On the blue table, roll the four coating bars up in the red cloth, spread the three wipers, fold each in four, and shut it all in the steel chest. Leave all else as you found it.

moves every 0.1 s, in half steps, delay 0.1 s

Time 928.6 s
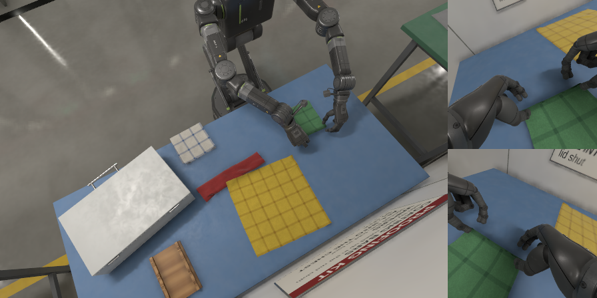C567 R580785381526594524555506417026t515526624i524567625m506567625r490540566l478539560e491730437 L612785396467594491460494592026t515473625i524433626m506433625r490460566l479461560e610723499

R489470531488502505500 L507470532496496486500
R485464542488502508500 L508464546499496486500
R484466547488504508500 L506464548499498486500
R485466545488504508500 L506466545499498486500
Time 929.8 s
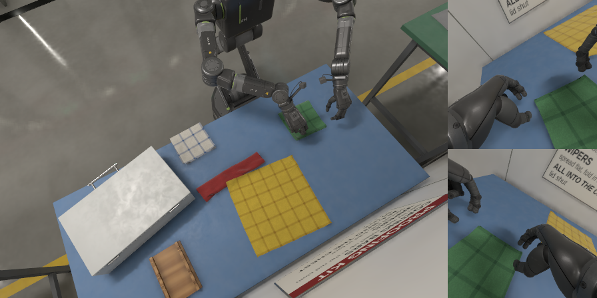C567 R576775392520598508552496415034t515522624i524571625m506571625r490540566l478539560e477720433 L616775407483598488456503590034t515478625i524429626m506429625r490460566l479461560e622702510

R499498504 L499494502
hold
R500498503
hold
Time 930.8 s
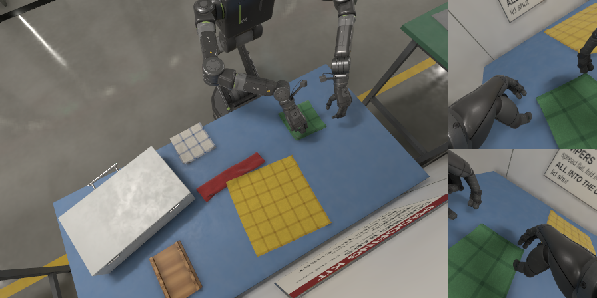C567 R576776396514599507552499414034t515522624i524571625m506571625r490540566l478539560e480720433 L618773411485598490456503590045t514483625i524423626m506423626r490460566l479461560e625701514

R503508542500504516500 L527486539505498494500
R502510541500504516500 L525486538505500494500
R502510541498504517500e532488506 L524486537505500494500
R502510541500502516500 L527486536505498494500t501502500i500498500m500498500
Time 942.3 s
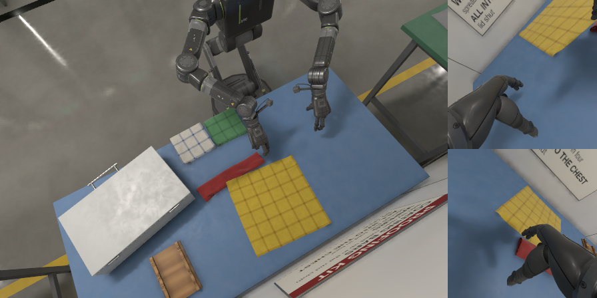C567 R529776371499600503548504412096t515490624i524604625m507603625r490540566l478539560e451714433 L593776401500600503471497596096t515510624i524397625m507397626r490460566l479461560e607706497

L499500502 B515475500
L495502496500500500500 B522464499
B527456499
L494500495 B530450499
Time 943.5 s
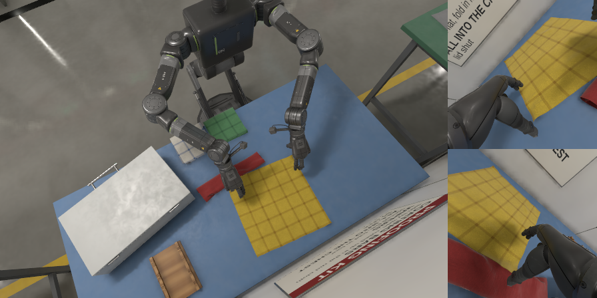C567 R499777322499600504547504412096t515490624i524604625m507603625r490540566l478539560e422714384 L564776351500600503472497596096t515510624i524397625m507397626r490460566l479461560e579706448

hold
hold
hold
hold
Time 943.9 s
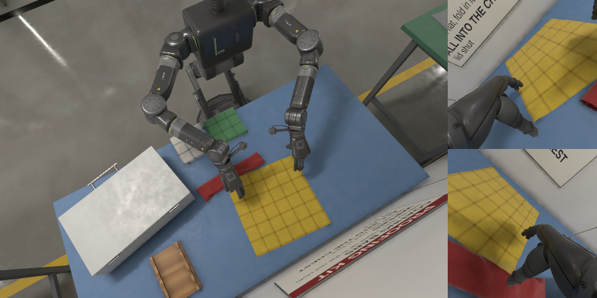C567 R500775323498600503547503412096t515490624i524604625m507603625r490540566l478539560e422714385 L565775352499600503472497596096t515510624i524397625m507397626r490460566l479461560e578706448

hold
hold
hold
hold
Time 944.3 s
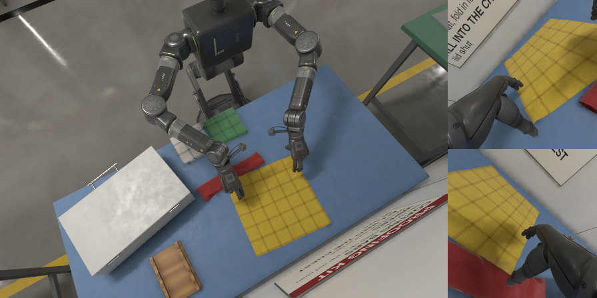C567 R499776322499600504547504412096t515490624i524604625m507603625r490540566l478539560e422714384 L564776351500600503472497596096t515510624i524397625m507397626r490460566l479461560e578706448

hold
R503502497t500504501i500496501m500497500 L501504498
R507508492500502500500t500509501i500490501m500492500 L502512494
R509512492t500513500i500487500m500488500 L504516493
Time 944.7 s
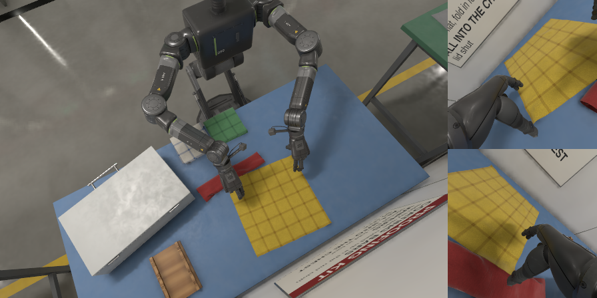C567 R499777321499600503547504412094t515493624i524601625m506602625r490540566l478539560e423715384 L564777351500600503472497596096t515510624i524397625m507397626r490460566l479461560e577707447

R509510492502502501500t500503500i499500500m500499500 L504516493
R509508492t500510500i500497500m500495500r500501498l501500498 L502514494
R509508492500504500500t500502500i500496500m500495500r500501500l501500500 L501514493
R509510492i500497500m500495500r500500501 L504514493
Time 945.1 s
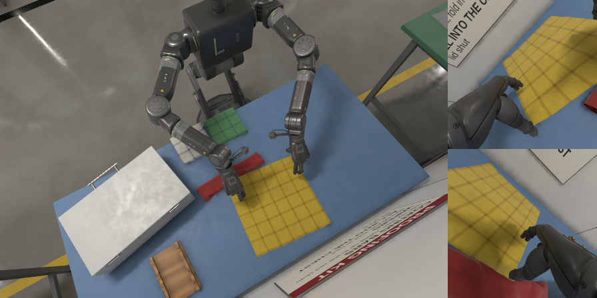C567 R501779319498600505546505411074t515504625i523593626m506593625r490540565l479539559e427716384 L565780349499600503472497596096t515510624i524397625m507397626r490460566l479461560e575711446

R508510491t500499500m500499500 L504514493500498500500
R508508491500502500500t501511500i500496500m500495500r500500499l500500499 L502516494
R508508491t500500499i500499500m500498500r499500500l500499500 L502514494
R504512495499502502500t500500499i500497499m500498500r500500501 L503512497
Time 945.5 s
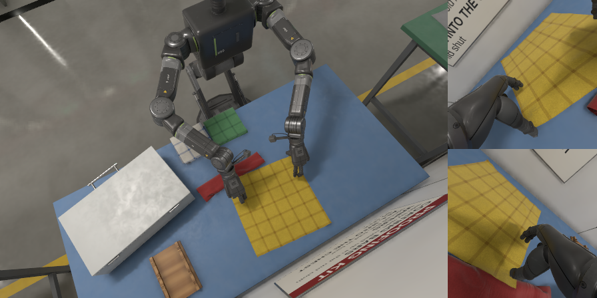C567 R503782317498600505544505410064t515509625i523589626m506588625r490540565l479539559e431718383 L565784347499600504471496596096t515510624i524397625m507397626r490460566l479461560e572715444

R503518500r500500501l500500501 L502512501
R502520501t500499500 L500512503
R502518501 L500512503
R502514501500500500500 L500510503
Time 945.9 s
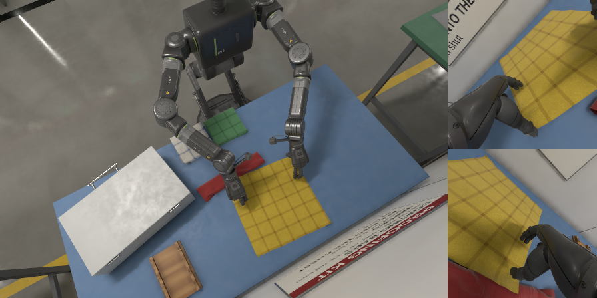C567 R503786316498600504543505410066t515506624i523587625m506587625r490540566l479539560e432720383 L565787346499600503471497596096t515510624i524397625m507397626r490460566l479461560e571717444

R502512501 L502508504
R500510503 L502508504
R500508503 L502508504
R500508503 L500508503
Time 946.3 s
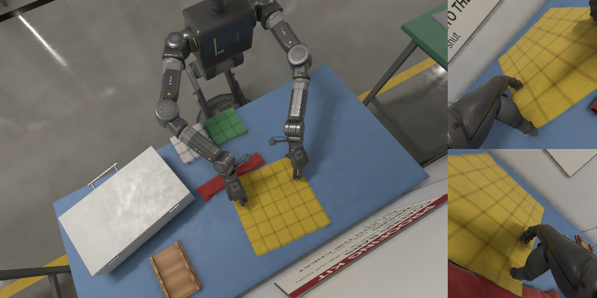C567 R503789316498600505543505410066t515506624i523587625m506587625r490540566l479539560e433722383 L565789346499600504471496596096t515510624i524397625m507397626r490460566l479461560e571719444

R500508503 L500506503
hold
L499504504
Lm500499500
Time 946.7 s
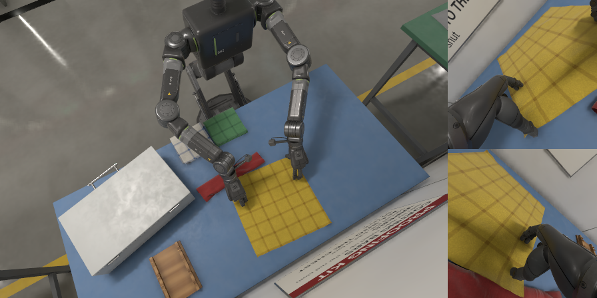C567 R503790315498600504543504410066t515506624i523587625m506587625r490540566l479539560e433722383 L565790346500600503471497596096t515510624i524397625m506397625r490460566l479461560e570719444

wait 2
R507502501502498501500 L505504507502498501500
R515502497502494501500 L509504511502496501500
R521502497502494501500m500501501 L514502512502496501500m499499500
R521502497500494500500m500502501 L515502513502496501500
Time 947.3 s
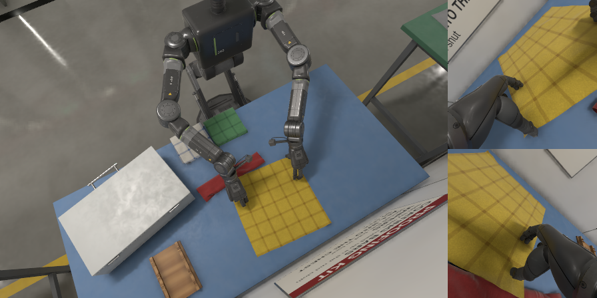C567 R505790315498600504546505411066t515506624i523587625m506586625r490540566l479539560e436723383 L566790346499600502470498595096t515510624i524397625m507396625r490460566l479461560e572719444

R520502496500492500500 L514502512502494501500
R520502496m500503501 L514502512503494500500m499501501
R526502504503496500500 L521502515503494500500m499502501
R532502512502496501500m501503501 L528502519e516492509
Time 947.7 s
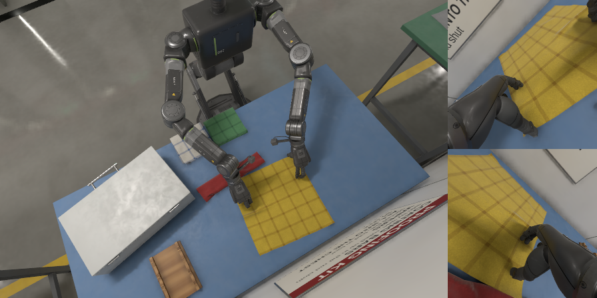C567 R509790313498600504549504413066t515506624i523587625m506586625r490540566l479539560e441724383 L569790348499600502467498594096t515510624i524397625m506395625r490460566l479461560e574718445

R535504514502496501500m501503501 L534502522502496501500m499503501e521490510
R537504516m501503501 L534502522502496501500m499503501
R535504517502498501500 L534502522502494501500
R535504517502496501500e530498502 L533502520m499503501
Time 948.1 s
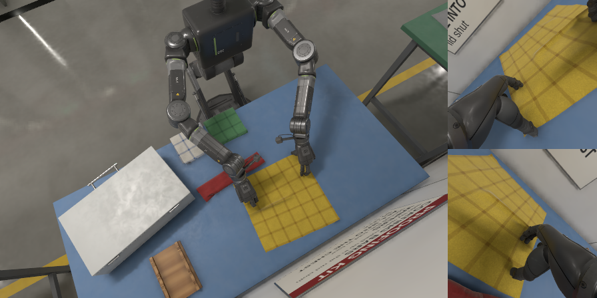C567 R516790315498600504551504414066t515506624i523587625m506588625r490540566l479539560e446724384 L575790351499600502464498593096t515510624i524397625m506396625r490460566l479461560e579716448

R535504517 L533502520503496500500
R537504519 L534504522503496500500
R539504523502498501500 L537504524
R542504525 L542504528m500502500
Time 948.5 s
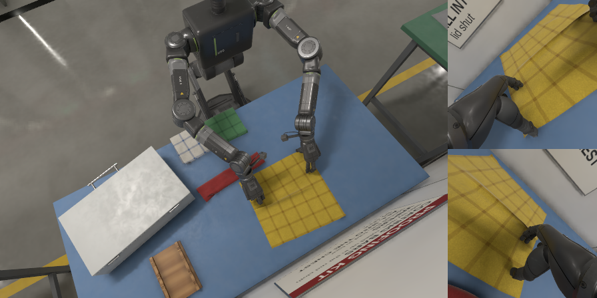C567 R523790318497600503552504415067t515506624i523587625m506588626r490540566l479539560e451724384 L582790354500600502462498592096t515510624i524397625m506397626r490460566l479461560e584715451

R543504529503498500500 L543504529
R543504529 L546504529e526496522
R543504529502498501500m501501500 L543502529
R543504529502498501500m501500500 L543502529m499501501
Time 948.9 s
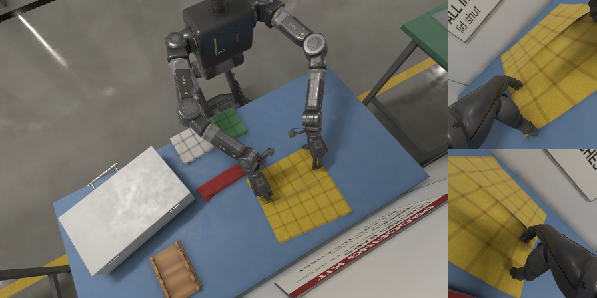C567 R532790322498600504553504415067t515506624i523587625m506589626r490540566l479539560e457724385 L590790359500600502462498592096t515510624i524397625m507398625r490460566l479461560e590714455

R543504529 L543502529m499500501
R543504527502498501500 L546502529
R543504527 L545504528
R542502528m500500501 L545504528
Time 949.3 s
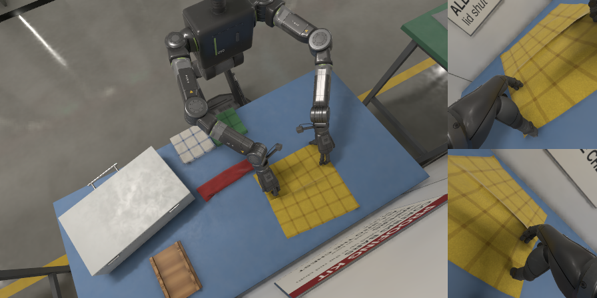C567 R541790327497600504554504416067t515506624i523587625m507588625r490540566l479539560e464724387 L599790364500600502462498592096t515510624i524397625m506397626r490460566l479461560e595714460

R542502528e538500514 L543504529m499501500
R542504528503498500500e539500516 L543504529e517500520
R545504528 L542504528
R543504527502498501500 L545502528
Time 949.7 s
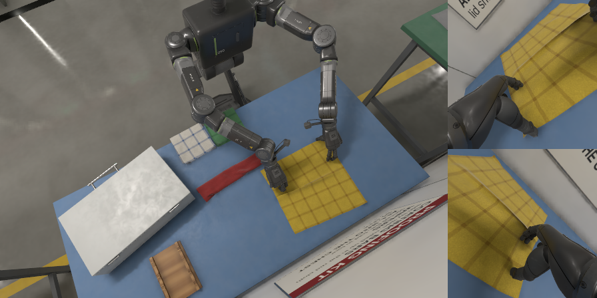C567 R549790332497600504554505416066t515506624i523587625m506587625r490540566l479539560e471724390 L608790369500600502462498592096t515510624i524397625m506396625r490460566l479461560e599713465

R542504528 L543502527
R537504527500498500500 L540502527
R526504519 L526502519
Rm500502500 Lm500502501
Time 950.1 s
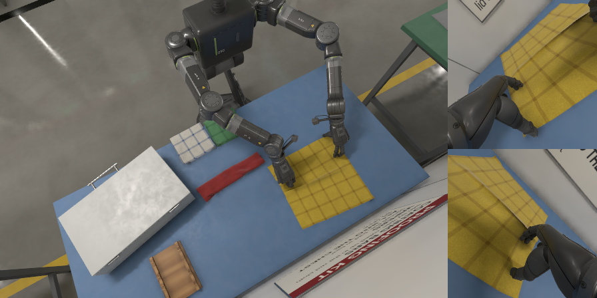C567 R558790337497600503555504417066t515506624i523587625m506587625r490540566l479539560e477725393 L616790373500600502462498592096t515510624i524397625m506396625r490460566l479461560e603714469

hold
hold
Rm500502501
R501502508 L502504507t500499500i500501500m500503500
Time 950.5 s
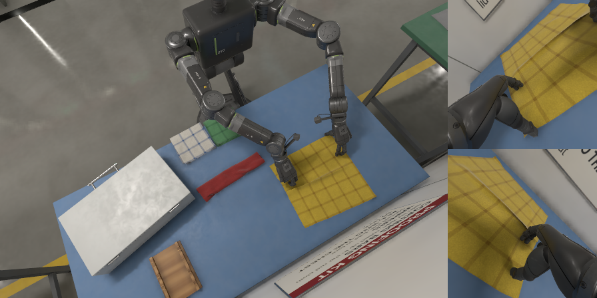C567 R558790337497600503555504417066t515506624i523587625m506587625r490540566l479539560e478725393 L617790374499600502462498592096t515510624i524397625m506397625r490460566l479461560e603714469

R508502515 L508504515
R514502520m501502501 L514504520
R516502524 L517502523
R514502523 L517502523
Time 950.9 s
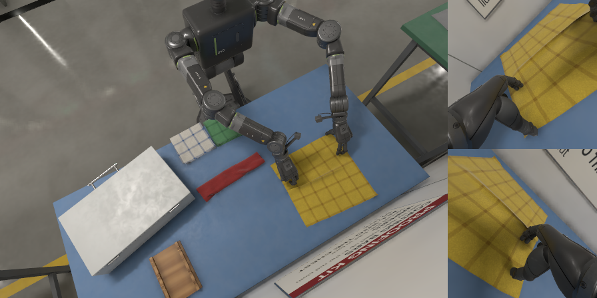C567 R561790339498600503555504417067t515506624i523587625m506588625r490540566l479539560e479725394 L619790376500600502462498592096t515509624i524398625m507398625r490460566l479461560e604714472

R514504523 L517502523
R509504526t500501500i500499500m500498500 L509502526t500498501i500502501m499504501
R498504536 L497502534e514488520
R487504542m500497500 L489502541m499505501e516482527
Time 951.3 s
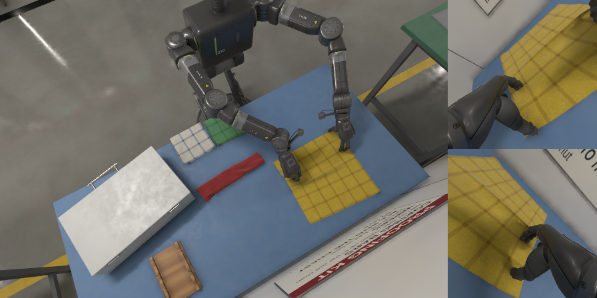C567 R563790344498600503555504417066t515506624i523587625m506588625r490540566l479539560e479724394 L622790380500600502462498592094t515508624i524399625m506398625r490460566l479461560e607713476

R483502544e470484482 L483504544e516484530
R482502542e475484486 L483504544t500498500m500503500e518488531
R482502542 L485504545503500503500t500493501i500503500m501504500r500500498l500499498e515490532
R481502544t500506500i500494500m500495500 L483502544t500485502i500507501m500508500r500500497l500500497e514490530
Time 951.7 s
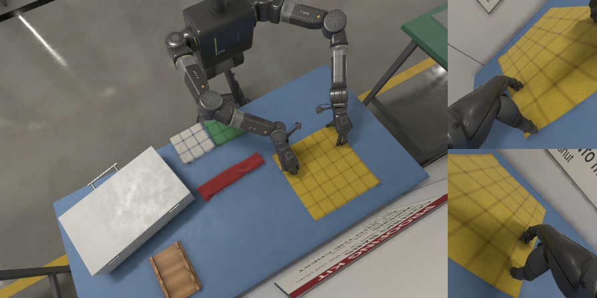C567 R561790352498600503555504417065t515507624i523587625m506587625r490540566l479539560e473721390 L620790388500600502462498592090t515505625i524400626m506400625r490460566l479461560e611709483

R478502547 L478502544t500475501i499513501m500513500r500500497e514492533
R472502547t500505500i500494500m500495500 L472504547t501473500i499514501m500515500r500500497l501500497e512488532
R471502549t500504500i500495500m500495500 L471504549t501480497i499513500m500512499r500500497e514498536
R469502548t500504500m500495500 L471504549t501486496i500513499m500510499r500500497l501499498e516510543
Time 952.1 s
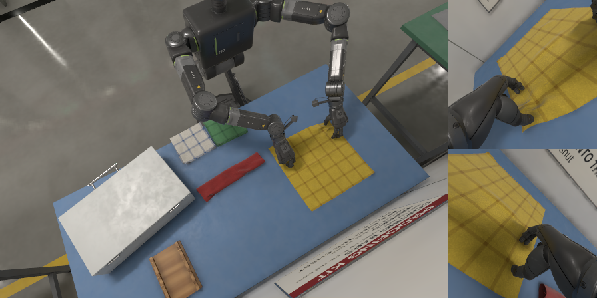C567 R557790361498600503555504417053t515512624i523580625m506581625r490540566l479539560e467719388 L616790397499600502462498592049t516478626i523412627m506415625r490460562l479461556e614707491

R471502546t500506500m500498500r500500499l500500499 L472504547t501485494i500521497m500517498r500500497l500500498e514514541
R474502546t500501500 L472504547t500493497i500516498m500513499l500500498
R474502546t500505500i500497500m500498500 L474504546t500499499i500510498m500509499r500499497l500500498
R472502547t501512498i500493500m500493499r500500497l501500498 L474502546t499504502i500504500m500504501l500499498
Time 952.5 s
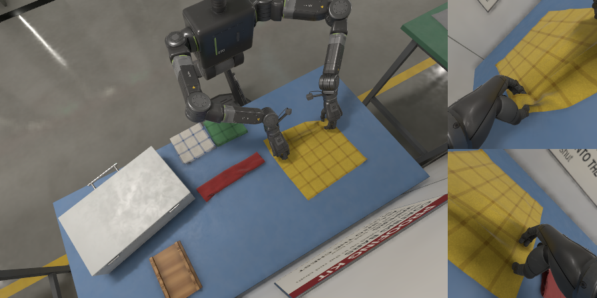C567 R552790370498600503555504417046t515517624i523578625m506578625r490540566l478539559e462717386 L611791406499600502462497592017t516463621i523432624m506432623r491460559l479460553e616709499

R469502548t500501500i500499501m500500501r500500501l501500500 L474500546t499506502i500501500m500501501
R472502547t499495501i500502501m500502501r500500501l500500501 L472500545i500500501r499498499l500499500
R472502547i500504501m500503501e487494497 L472500545i501501501m500501501r499499501l500499501
R472502547t500496500e491494498 L474500546503500500500t500503501i501501501m500500501r500500502l500500502
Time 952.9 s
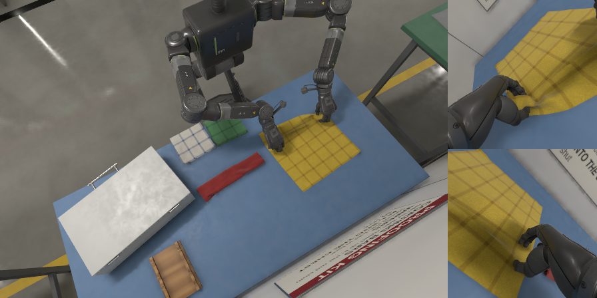C567 R547790380498600503555504417044t515518625i523577626m506577625r490540566l479539559e458717385 L606790414499600503462497592021t515469623i523433625m506434624r490458557l479459552e618710507

R469504548i501500500e491496498 L472502547r500501503l500501503
R469504548 L472502547r500501503l501501503
R469504548 L474502546m500501500r500500503l501501503
R472504547i500498499 L474502546r500500503
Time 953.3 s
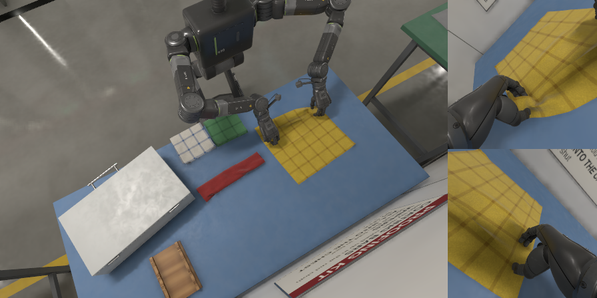C567 R542790389498600503555504417047t515516624i524579626m506578625r490540566l478539560e456716385 L601790424499600503461497592023t515472624i524434625m506434625r490459561l479460555e619711514

R474504549 L474502546l500500502e501498530
R471504549 L472502547r500500502e499498528
R471502549i499499500 L471502546l500500501e499504531
R472502547 L471502546503500503500
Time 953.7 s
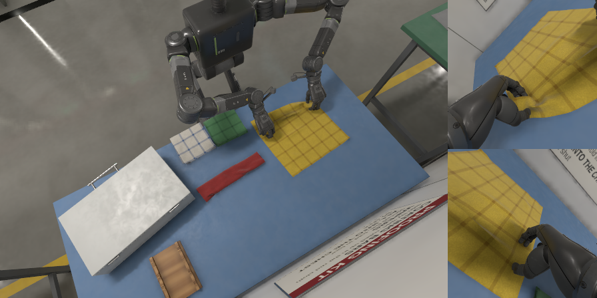C567 R537790398498600503555504417046t515516624i524577625m506577625r490540566l478539560e455717384 L596790432499600503461497592023t515472624i524434625m506435625r490459564l479460558e619711521

R472502547 L472502545
R471502546e503500500 L474502546l500500501
R471502546m501500500e503502500 L474502546t500501500r500501501
R472502547i501500500e507504501 L472502547
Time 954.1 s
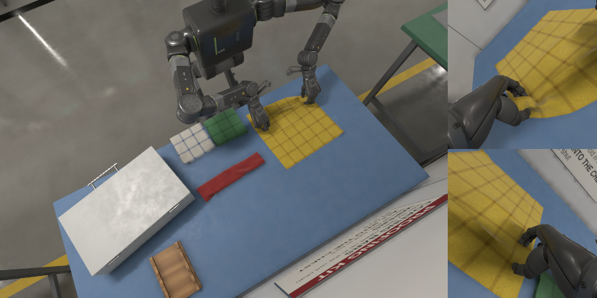C567 R532790408498600503555504417046t515516624i523577625m506577625r490540566l478539560e456717384 L591790441498600503461496592023t515472624i524434625m506435625r490459564l478461558e618713528

R472502547e509506502 L472502545503500500500
R472502547e511504502 L472504545
R472502547i500500501 L474504546
R475502542m499500501 L476502540
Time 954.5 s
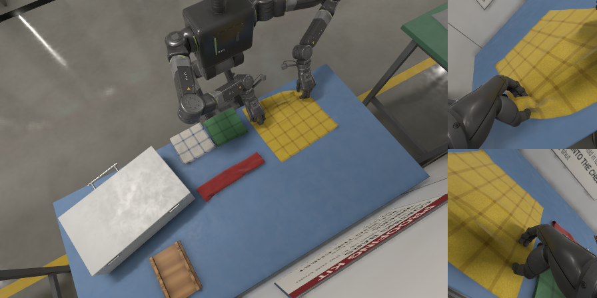C567 R526790417498600503555504417046t515516624i524577625m507577625r490540566l478539560e458718385 L586790450498600504461496592023t515473624i524434625m506435625r490460565l478461559e617714535

R482502530 L482502530
R487504521 L487504521
R488504516 L488504516
R490504512 L490502515
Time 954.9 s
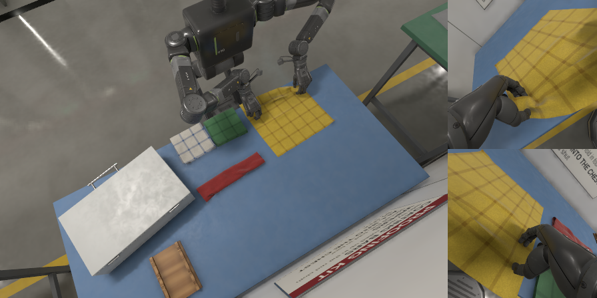C567 R523790423498600503555504417047t515516624i524578626m506578626r490540566l478539560e459720385 L583790456498600504461496592023t515473624i524434625m506435625r490460565l478461559e616715539

R493504508i499498499
hold
hold
Rm501500500
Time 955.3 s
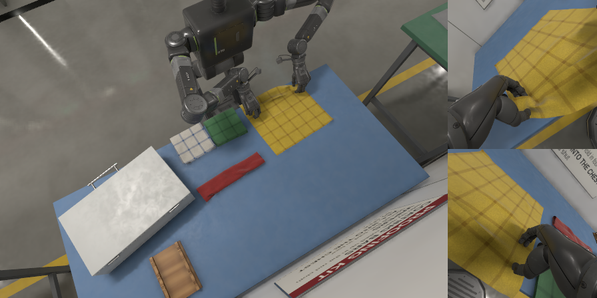C567 R523790424497600503555504417046t515516624i524577625m507577625r490540566l478539560e460720386 L582790457498600504461496592023t515473624i524434625m506435625r490460565l478461559e616715540

Ri501501500
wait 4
R497502497 L498504499
R497502495i500501501m499500500 L497504497 B499501500
R497502492 L495502493 B497503500
R495502490 L494502492 B496504500
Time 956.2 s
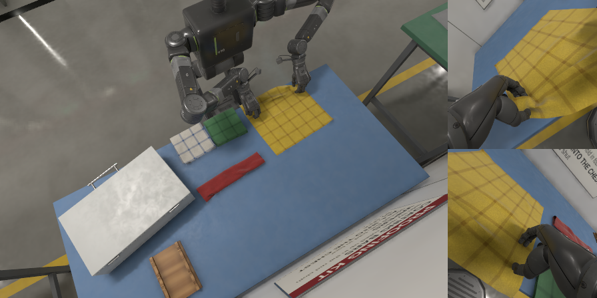C567 R523790424497600504556504417045t515516624i524576625m506577625r490540566l478539560e459720386 L582790457498600504461496592023t515473624i524435625m506435625r490460565l478461559e616715540

R494504489 L494502489 B496504500
R493504486 L493504486 B495505500
R493504481i500501500 L493504483 B494506500
R491504479 L493502481 B493507500
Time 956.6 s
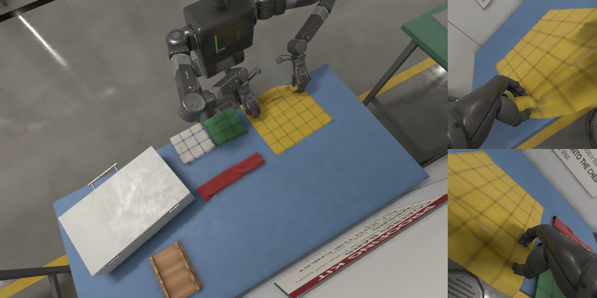C567 R523790424498600504555504417046t515516624i524577626m506577625r490540566l478539560e457719388 L582790457498600504461496592023t515473624i524435625m506435625r490460565l478461559e618715538

R490504478 L491502479 B492508500
R490504475 L491502477 B492509499
R489504472 L490502475 B491509499
R488504471e473488495 L489504472 B490509500
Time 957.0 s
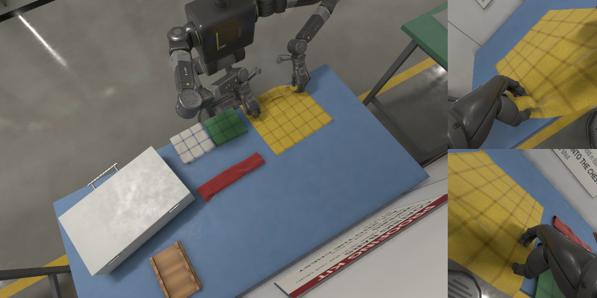C567 R523790424498600503555504417046t515516624i524578625m506577625r490540566l478539560e453718392 L582790457498600504462495592023t515473624i524435625m506435625r490460565l478461559e621715536

R486504470 L488502471 B489510500
R485504468 L486502470 B489511500
R486504467 L488502468 B489512500
R488504465 L488502468 B489512500
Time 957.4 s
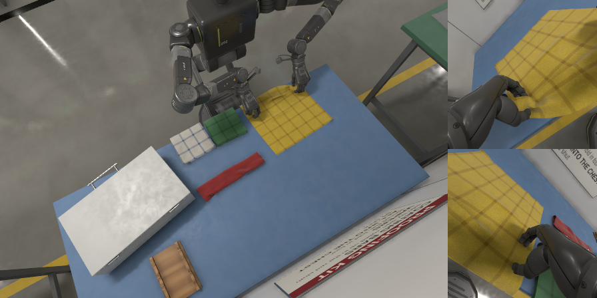C567 R522790425498600503555504417047t515516624i524579626m506577625r490540566l478539560e449716398 L582790457498600504462495592023t515473624i524435625m506435625r490460565l478461559e623714534

R486504464i500499500 L488502465 B489512500
R486504464i500499500 L488502465 B488512500
R486504464 L488502465 B488512500
R485504466 L486502467 B488512499
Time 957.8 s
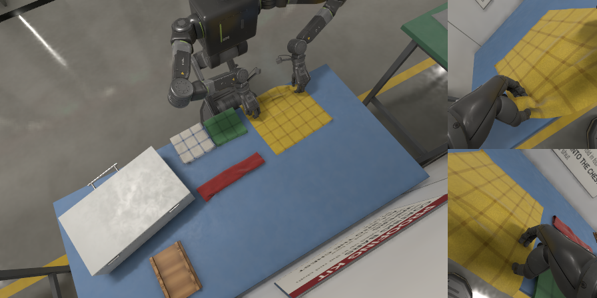C567 R522790424498600503555504417046t515516624i524578625m506577625r490540566l478539560e445715404 L582790457498600504462495592023t515473624i524435625m506435625r490460565l478461559e625714532

R485504466i500499500 L486502467 B488512499
R485504466e475490502 L486502467 B488512500
R486504467m501500500 L488502468 B488511500
R486504467 L488502468 B489511500
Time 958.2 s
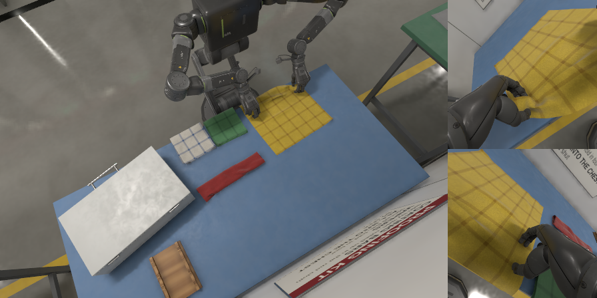C567 R522790424498600503555504417046t515516624i524578625m506577625r490540566l478539560e441714412 L582790457498600504462495592023t515473624i524435625m506435625r490460565l478461559e626714531

R486502470 L486502470 B489511500
R486502470i500498500m500501501 L486502470 B490511500
R488504471 L489502472 B490510500
R488504474502500501500 L490502475 B491509500
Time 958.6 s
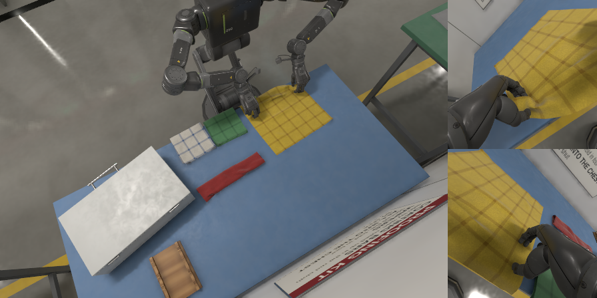C567 R522790424498600503555504417046t515516624i524577625m507577625r490540566l478539560e439713418 L581790457498600504462495592023t515473624i524435625m506435625r490460565l478461559e626714530

R488504474 L490502475 B491509500
R488504477 L490502478 B492508499
R490504478i499500500 L493502481 B492507499
R490504481 L492502482 B493507500
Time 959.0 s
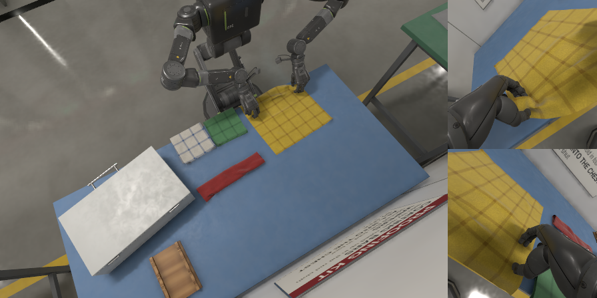C567 R521790425498600504555504417046t515516624i524576625m507577625r490540566l478539560e437713424 L581790457498600504462495592023t515473624i524435625m506435625r490460565l478461559e626714531

R490504484m499501500 L492502485 B494506500
R492504488 L494502489 B496505500
R494504489 L495502490 B497504500
R495504490 L497502492 B497503500
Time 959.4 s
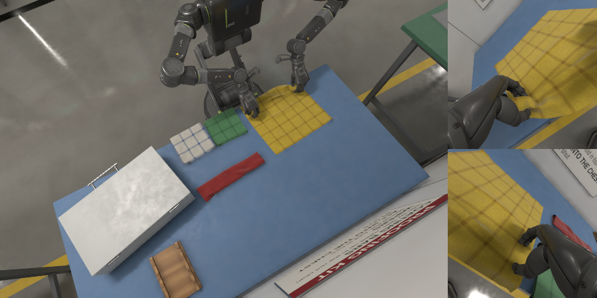C567 R521790425498600504555504417046t515516624i523577625m506578625r490540566l478539560e436713427 L581790457498600504462495592023t515473624i524435625m506435625r490460565l478461559e626714531

R495502493i501500500 L497502495
Ri501501500
hold
Rm501500501
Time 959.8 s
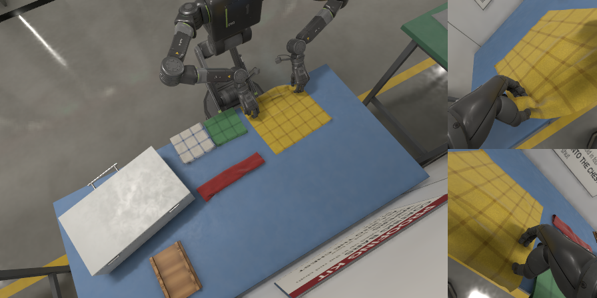C567 R521790424498600504555504417046t515516624i524577625m506577625r490540566l478539560e435712428 L581790457498600504462495592023t515473624i524435625m506435625r490460565l478461559e626715531

hold
L499502502m500499500
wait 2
R499498502500500500500 L499500502498500499500
Ri500501501m500501501 L497502503496500499500
Ri500501500 L497504503494500498500t500501500i500497500m500499500r500500501l501500501
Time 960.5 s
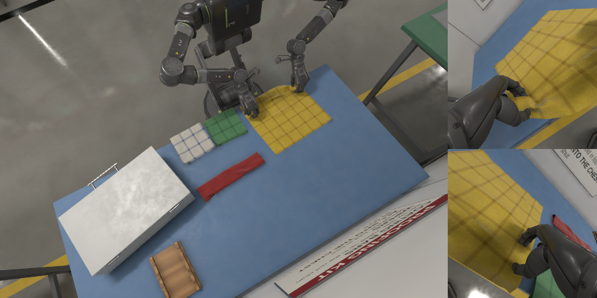C567 R521790424498600503555504417046t515516624i524577625m507577626r490540566l478539560e435712428 L581790457498600503462496592023t515473624i524436625m506434625r490460565l478461559e626715531

R500500500 L497504503t500503500i500495500m500496500
Rm499501500 L496504505498500499500i500494501m500495501
Ri500499500 L496504507t500505501i500494501m500495501
L496504507t500507501i500492501m500494501
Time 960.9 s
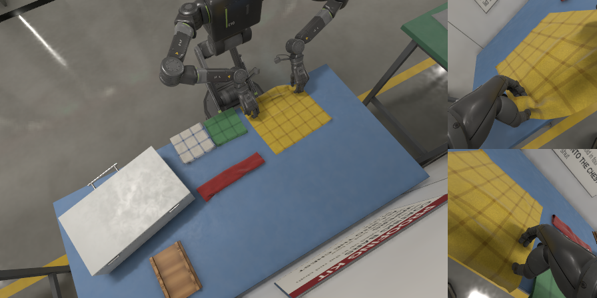C567 R521790424498600504555504417046t515516624i524578625m506577626r490540566l478539560e435712428 L580790457500600501462499592027t515474624i523432625m506431625r490460566l479461560e626716531

Rm500502500 L496504507m501494501
Lt500508500i501491500m501492500
L498506506m501494500
L499506507t500509500i501491500m500492500
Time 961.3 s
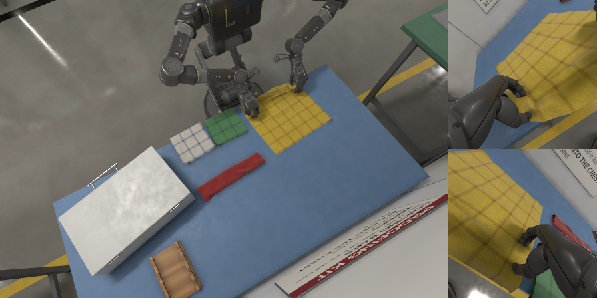C567 R521790424497600504555504417046t515516624i524577625m506578625r490540566l478539560e435712428 L580790458500600500462499592042t515481624i524425625m507424625r490460566l479461560e626716532

L498504509t501508500i500493500m500493500
L498504509t501509500i500492500m500493500
Lt501507500i500493500m500493500
L499504507t500506500i500494500m499494500
